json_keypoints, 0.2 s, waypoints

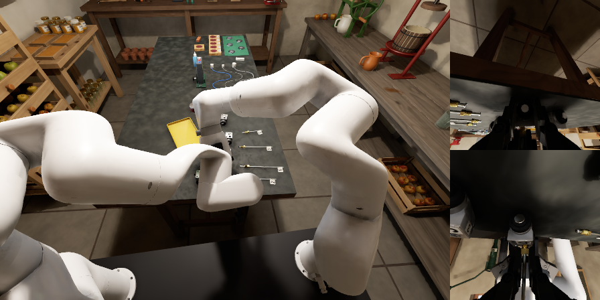R 347 -47 65, -67 -15 -73, 22 -98 -1, 10. L 306 -54 30, 48 14 -86, -26 97 1, 26. Camera -26 -10 661, 63 -8 -77, -13 -99 0
{"right": {"points": [426.8, -29.4, 153.1, 343.4, -32.1, 65.5, 350.1, -61.6, 65.3]}, "left": {"points": [247.8, -70.2, 133.6, 299.7, -31.2, 30.1, 311.8, -76.0, 29.7]}}

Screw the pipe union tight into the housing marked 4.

{"right": {"points": [428.9, -65.4, 153.1, 350.0, -40.9, 65.5, 346.5, -61.0, 65.4]}, "left": {"points": [248.5, -68.5, 133.7, 302.9, -43.3, 29.3, 308.2, -62.6, 29.3]}}
